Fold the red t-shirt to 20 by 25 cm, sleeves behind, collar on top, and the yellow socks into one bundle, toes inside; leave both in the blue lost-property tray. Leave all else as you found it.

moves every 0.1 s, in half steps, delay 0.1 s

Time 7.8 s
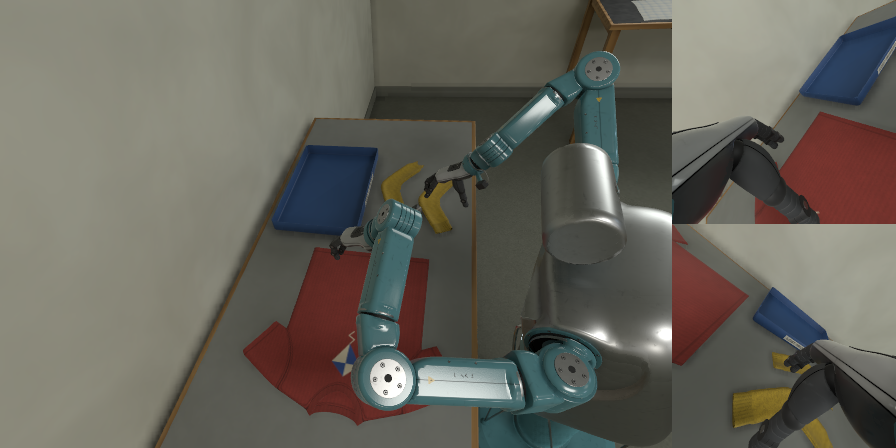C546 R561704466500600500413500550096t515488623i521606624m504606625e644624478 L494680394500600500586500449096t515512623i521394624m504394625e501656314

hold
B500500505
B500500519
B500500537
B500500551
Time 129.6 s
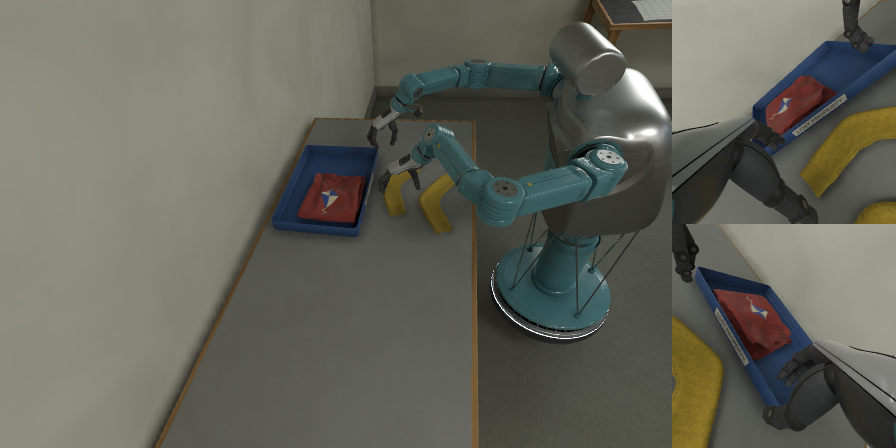C546 R521708551500600500401500488042t515518624i521575626m504575625e608671589 L529709490500600500600500491095t515509624i521398625m504398625e579665418

hold
R506500499500502500500t500504500i500496500m500495500 L500502500t500493500i500503500m500505500
R511500498500506500500 L499504502t500487500i500509500m500511500
R519502496500508500500t499500500i500499500m501500500 L496508502500502500500t500487500i500511500m500512500
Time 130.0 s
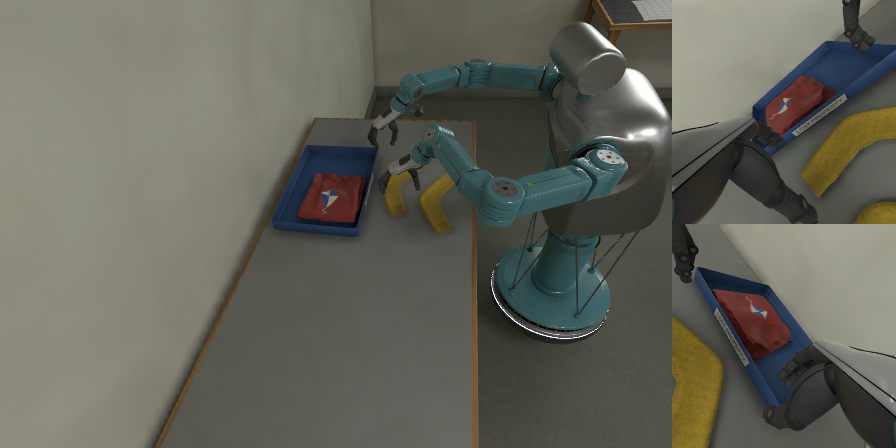C546 R522708551500600500401500489036t515521624i521572626m504572625e608671590 L529710490500600500600500491084t515502624i521403626m504403625e579665418

R523504494500510500500t500508499i500494499m500498499 L495512504500504500500t500488500i500510499m500512500
R529508493500514500500t500501500i500499500m500499500 L493514503500504500500t500487500i500510500m500512500
R532510493500516500500t500504499i500496499 L493516503500504500500t500486500i500511500m500512500
R532512493500516500500t501511498i500493498m500495499 L493516503500504500500t500488500i500512500m500512500
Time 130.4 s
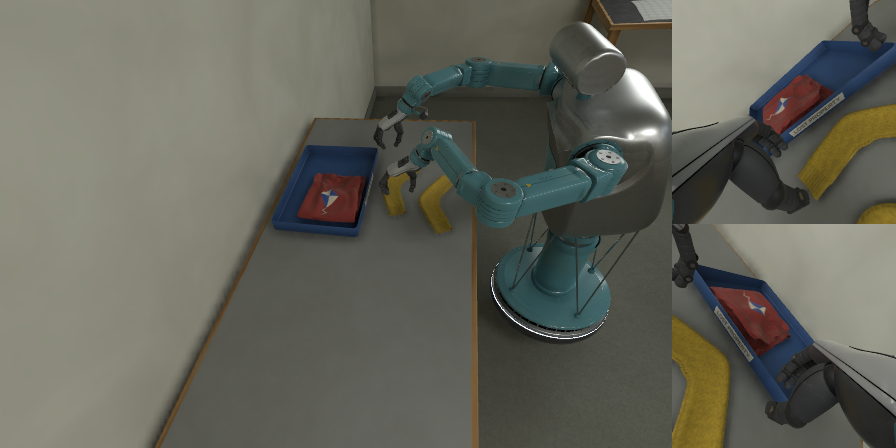C546 R528710549500600500400500499031t515524624i521569625m504571625e610671594 L528713491501600500599500488054t515486624i521416626m504418626e579667419

R530514491500516500500t500499501i500501500m500500501 L495516504500504500500t500490500i500511500m500512500
R530516491501516498500m500501500 L495518504500504500500t500498500m500505500
R529516493501516498500 L496518502500504500500t500498500i500505500m500504500
R526518494500516500500 L497518501
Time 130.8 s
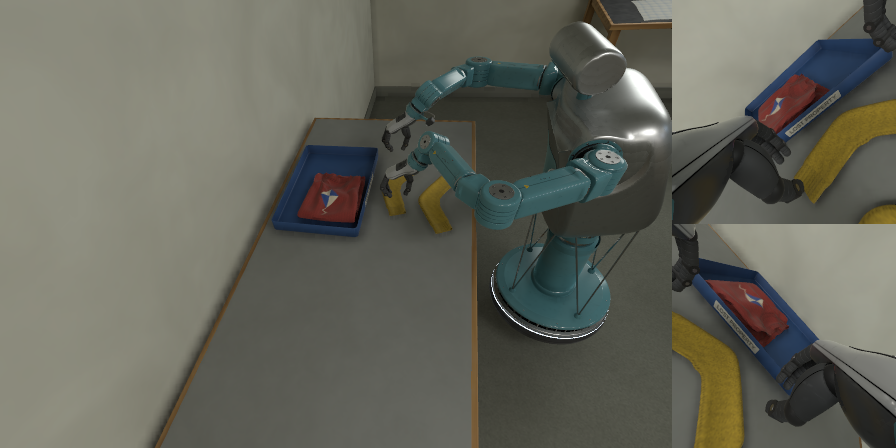C546 R534713548500600500401500511030t515524625i521569625m504570625e611673596 L527716491501600500599499485036t515479624i521427626m504428626e578669419

R526520494498516499500i500501500 L496518502499504502500t501488497i500508498m500506498
R524522493498518499500 L496520502t500499500i500501500m500501500
R524522493500518500500e498502499 L497520501500504500500t501491498i500507499m500504499
R524524493501516498500 L497520501500504500500t499504501i500498501m500498501
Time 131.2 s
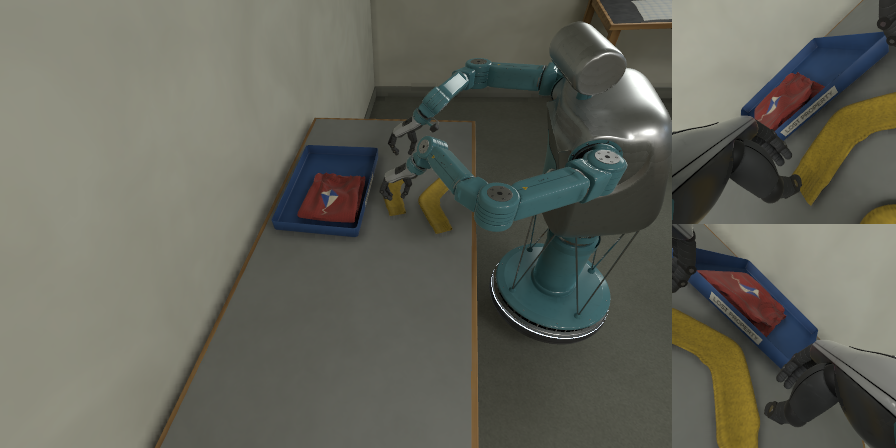C546 R540717546500600500403500524032t515524625i521570625m504571625e611674597 L526720492500600500599500483026t516473624i521432625m504432625e578671419

R522522493501516498500 L497520501500504500500
R522526493500514500500 L499520502500504500500
R519528494500512500500 L500520500502504501500
R517528497500512500500 L500520500502504501500
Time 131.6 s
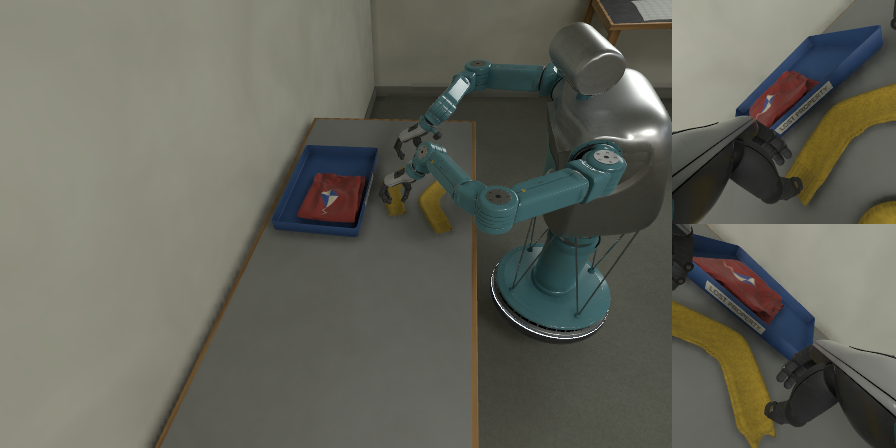C546 R544723545500600500406500534032t515524625i521570625m504571625e611677596 L526725492500600500598500480030t515476624i521430626m504430625e578673419

R513528495500510500500 L500518500500504500500
R509522497500506500500 L500512500500504500500
R507516497500504500500 L500508500e501496498
R503508499
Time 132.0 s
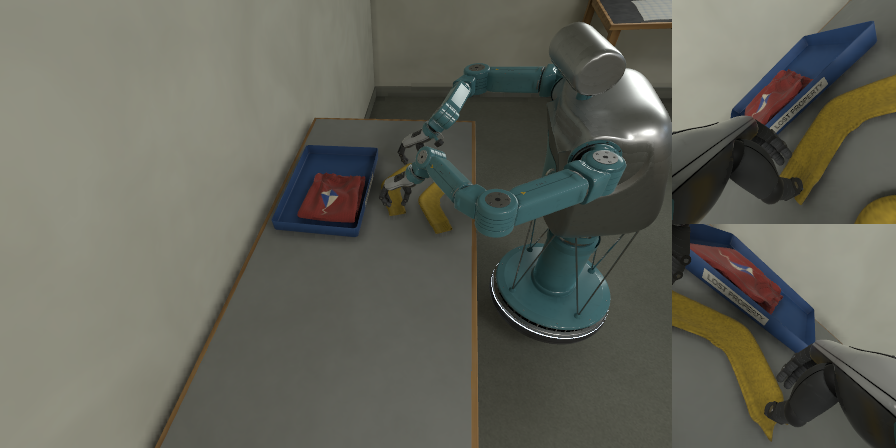C546 R546727544500600500408500539032t515524625i521570625m504571625e611679596 L526728492500600500597500477031t515476624i521430626m504430625e579674418

R502502501500502500500 L500502500
hold
R500500500
hold
R500504500 L500502500
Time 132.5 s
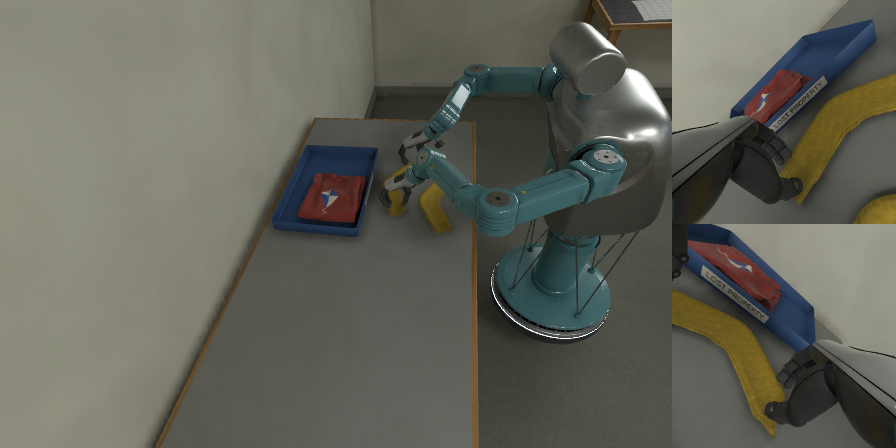C546 R547728544500600500408500539032t515524625i521570625m504571625e611680596 L526728492500600500597500477031t515476624i521430626m504430625e579674418

R500510500 L500510500
R500514500 L500514500
R500516500 L499516502
R500516500 L499516502
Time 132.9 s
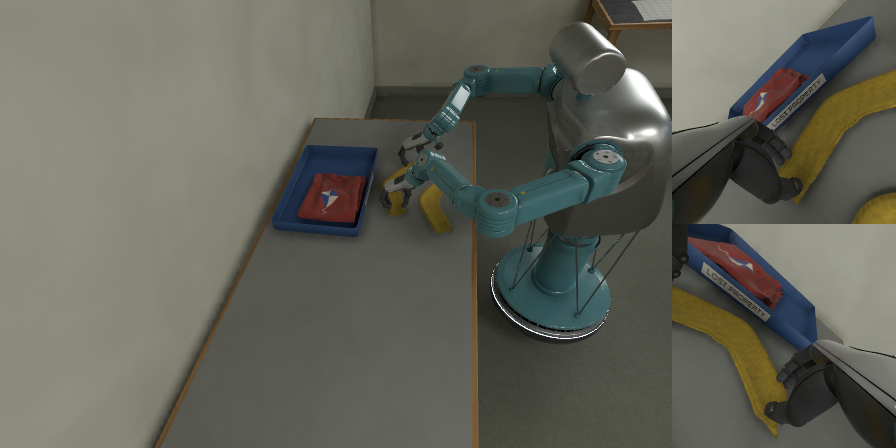C546 R547730544500600500408500540032t515524625i521570625m504571625e611681595 L526730492500600500597500477031t515476624i521430626m504430625e579675418

R500516500 L500516500
R500512500 L498512499
R500506500
hold
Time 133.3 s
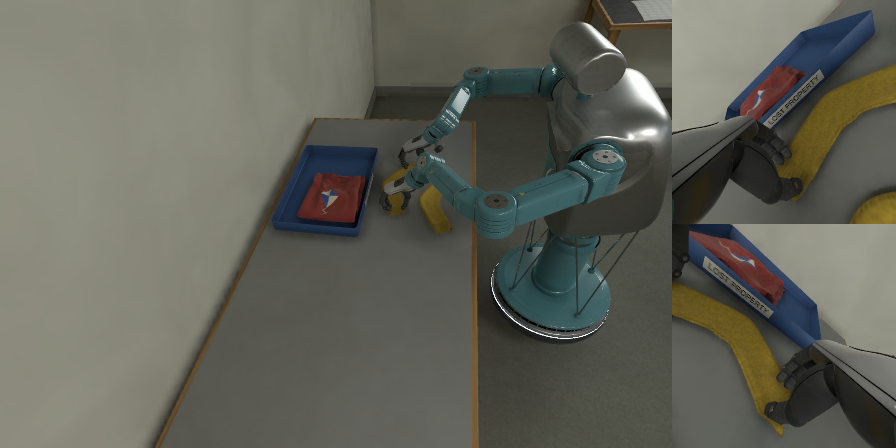C546 R547732544500600500408500539032t515524625i521570625m504571625e611682595 L526732492500600500597501477030t515476624i521431625m504430625e579676419

hold
Rt500506499i500496500m500496500 Lt500495500i500505500m500505500
hold
Rt500506500i500496500m500496500 Li500506500m500505500
Ri500496500m500496500 Lt500496500i500506500m500505500
Rt500503500i500496500m500496500 Li500506500m500505500
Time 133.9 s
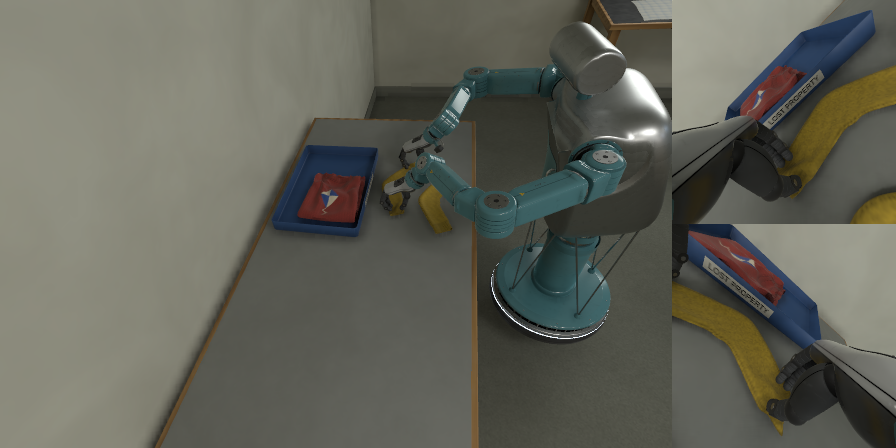C546 R547732544500600500408500539023t515529624i521566625m504566625e611682595 L525732492499600500597501477021t515472624i521436626m504435625e579676419

Rt500504500i500495500m500496500 Lt500497500i500506500m500505500
Rt500504500i500495500m500496500 Lt500496500i500506500m500505500
Rt500504500i500495500m500496500 Lt500496500i500506500m500505500
Rt500505500i500495500m500496500 Lt500496500i500506500m500505500
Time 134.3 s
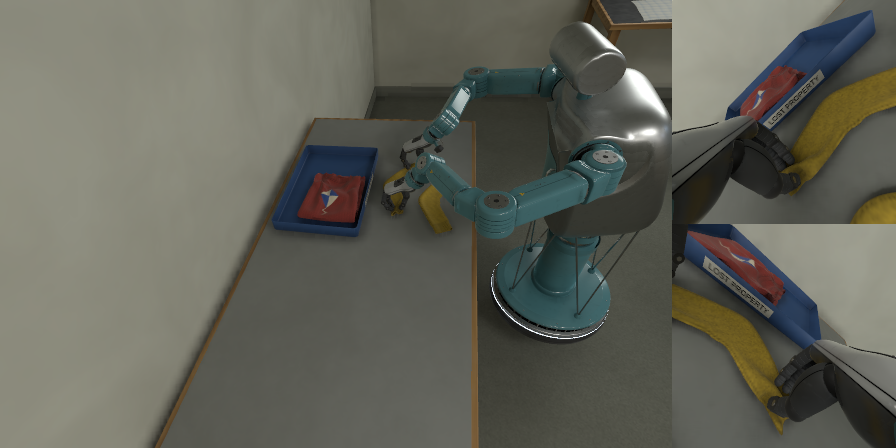C546 R547732544500600500408500539014t515533624i521561625m504562625e611682595 L525732492499600500597501477010t515468624i521443626m504442625e579676419

Rt500505500i500495500m500496500 Lt500496500i500507499m500505500
Rt500505500i500495500m500496500 Lt500496500i500507499m500505500
Rt500505500i500494500m500495500 Lt500495500i500506499m500505500
Rt500505500i500494500m500495500 Lt500495500m500505500
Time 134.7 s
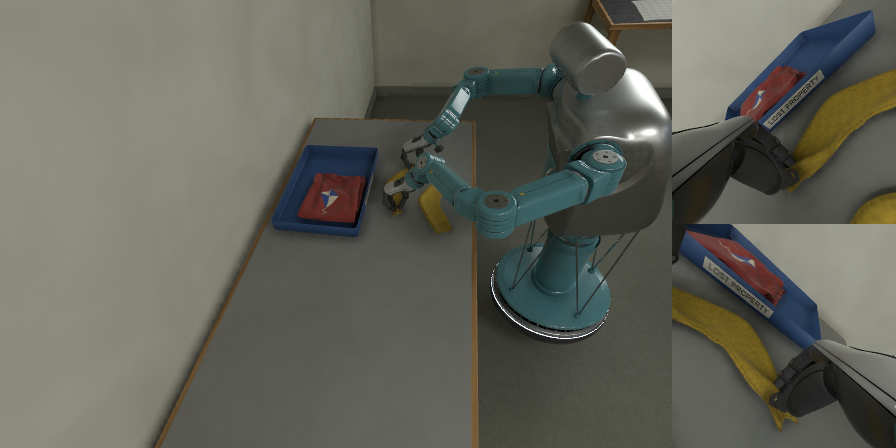C546 R547732544500600500408500539004t515537625i521556626m504557625e611682595 L525732492499600500597501477001t515465625i521449626m504448626e579676419

Rt500506500i500494499m500495500 Lt500493500m500506500
Rt500508499i500493498m500495500 Lt501490497i499507497m500503498
Rt500504499i500495499m500495500 Lt502476490i498516493m501508495
Ri500496499m500494500 Lt504463482i497523488m501513492
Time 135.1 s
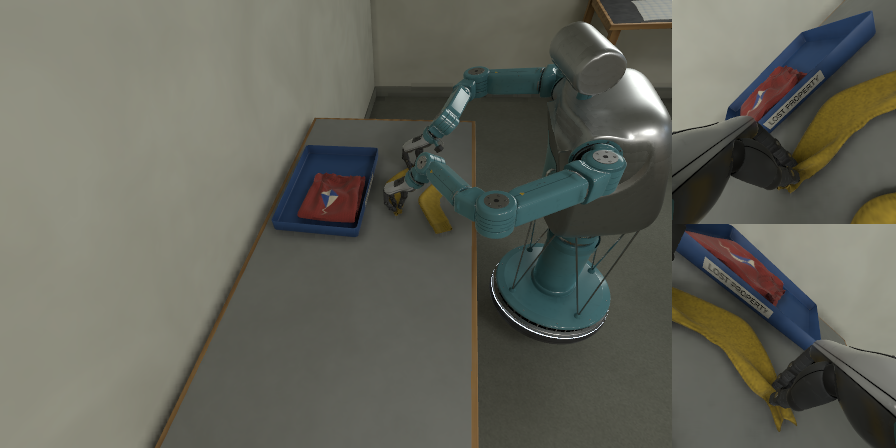C546 R547732544499600500408500539000t515539626i522553626m504552626e611682595 L525732492499600500597501477000t515465626i521451625m504450626e579676419

Rt501517494i498488496m500495497 Lt505460480i497524487
Rt503531487i497481491m501492494
Rt505541480i497474487m501489492
R500504500
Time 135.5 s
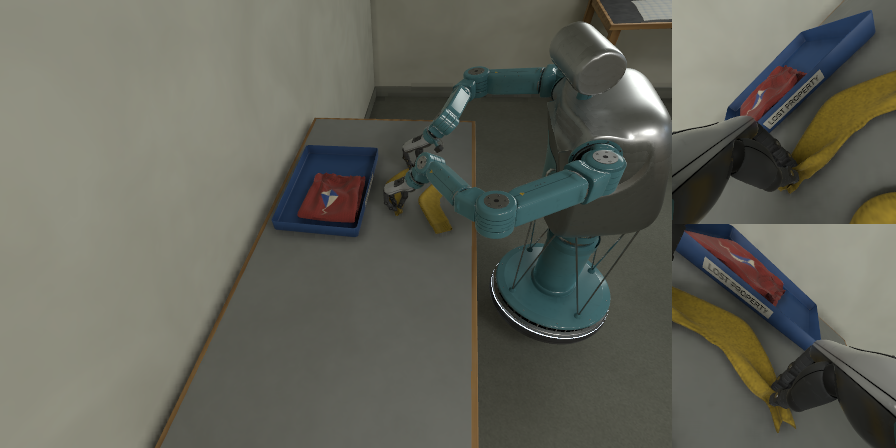C546 R547732544500600500408500539000t515539626i522551626m504550625e611682595 L526732492500600500597500477000t515464625i521451625m505451625e579676419

hold
hold
hold
R500496500 L501498498
R500488500 L501488498
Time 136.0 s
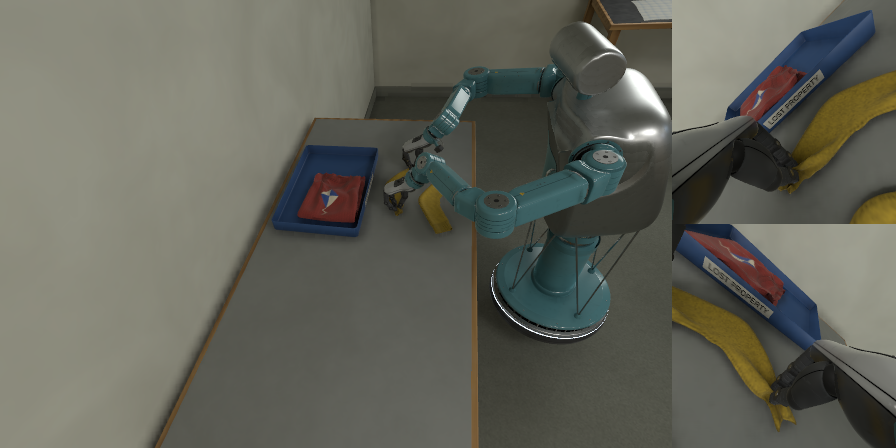C546 R547732544500600500408500539000t515539626i522551626m507551625e611682595 L526732492500600500597500477000t515464625i521451625m505451625e579676419

R499476497500498500500 L501476498
R502466497 L504466498
R503460495e497472501 L506460495500498500500
R503460495 L507460493
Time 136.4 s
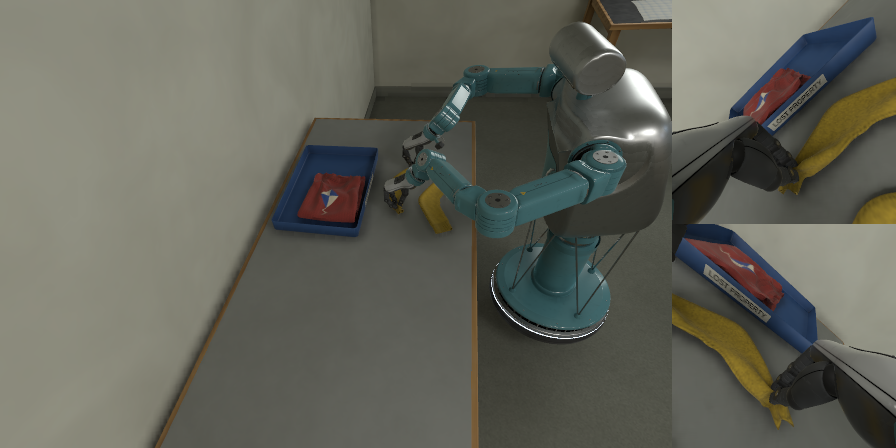C546 R547727544500600500408500539000t516539626i522551626m507551625e611679596 L526727491500600500597500478000t515464625i521451625m505451625e579673417

R505466493501498498500 L507466490
R507472490501496498500 L510472490498498499500t505462481
R509476487500496500500 L511476483500496500500
R510478482500496500500 L514478480500496500500
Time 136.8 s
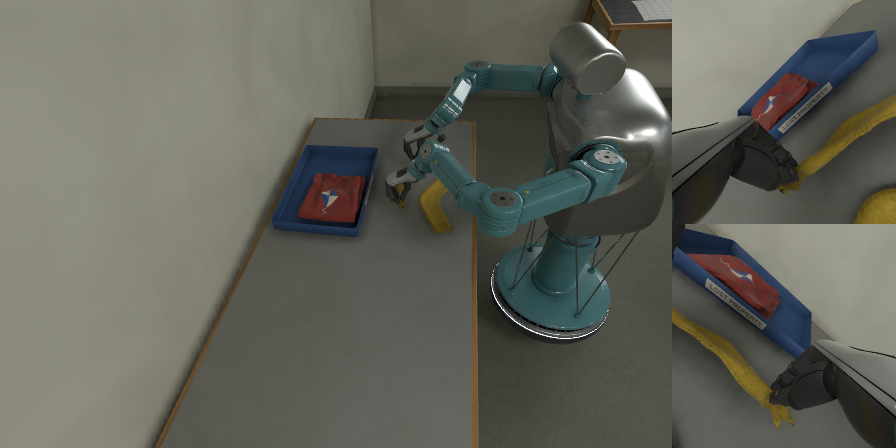C546 R548720542500600500407500537000t516539626i522551626m507551625e610675595 L528720489500600500598500479000t515463625i522451625m505451625e580671415

R511478476500496500500 L517480475500496500500e511484476
R512480472500496500500 L520482470500496500500
R513484467500496500500 L524484465500494500500
R515488464500496500500 L526488462
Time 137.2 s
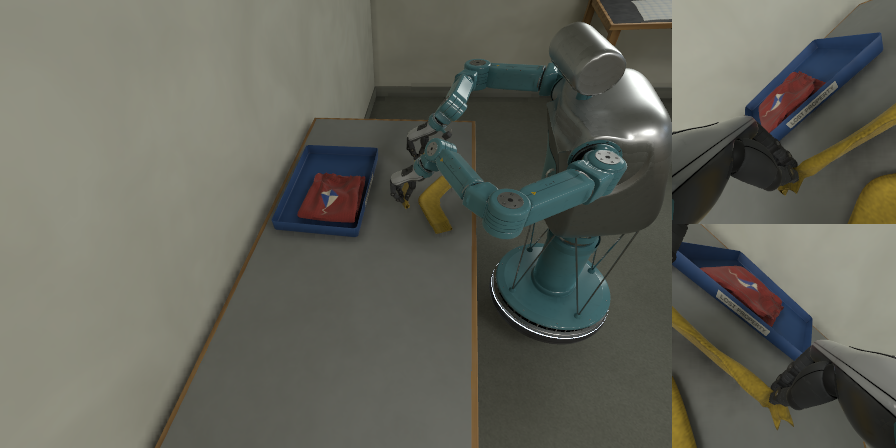C546 R551716537500600500406500534000t516539626i522551626m507551625e609673592 L532716483499600500598501482000t515463625i522451625m505451625e583668409

R515492464500496500500 L523490463499496497500
R514494469500496500500 L521494466
R512496475 L518496474500498500500
R508498481 L512498482500498500500
